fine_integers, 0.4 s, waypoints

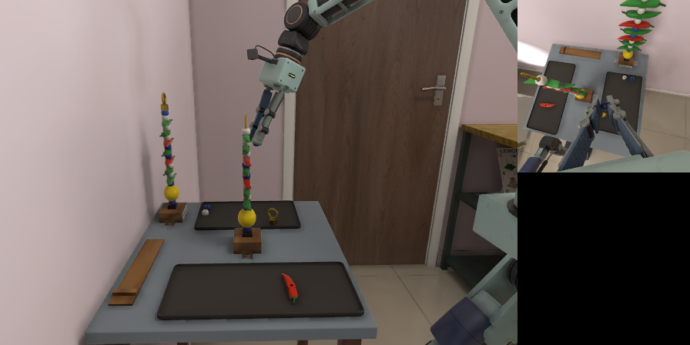R 509 -345 993, 40 13 -91, 34 -94 1, 16. Camera 598 501 1170, -10 -95 -30, -99 11 0
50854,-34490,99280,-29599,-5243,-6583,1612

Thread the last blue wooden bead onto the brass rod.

52131,-28640,107291,-29976,-3748,-6692,1051
